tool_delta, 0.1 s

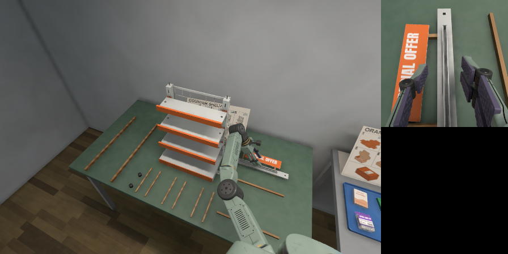R 381 975 694, 58 77 -27, -43 0 -90, 52. Base. Camera 1796, -2 70 71, 100 2 0

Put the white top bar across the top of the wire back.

R500500500500500500500
